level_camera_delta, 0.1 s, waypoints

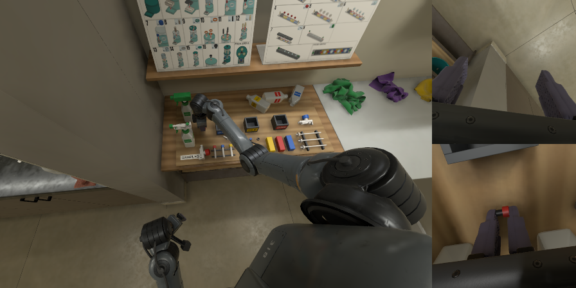R -76 779 475, 0 100 0, 10 0 -99, 16. L -173 737 -34, 0 100 0, -64 0 -77, 94. Base. Head -50 65. Camera 1675, 0 90 43, 100 0 0

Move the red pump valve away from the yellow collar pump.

R500500501500501500484 L500500500 B500500500 E501500
